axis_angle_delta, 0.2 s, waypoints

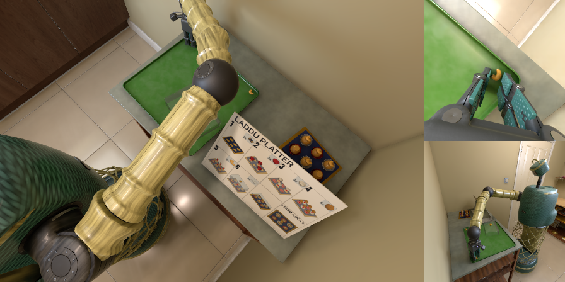R 876 133 27, 1 0 -100, 96 28 1, 25. Base. Camera 327 -379 930, 25 15 -96, 63 -78 4

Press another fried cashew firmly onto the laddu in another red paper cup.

position: 0.0 0.0 -0.4; rotation: 0.73 -0.68 -0.09 0.1
base: 0.0 0.0 0.0
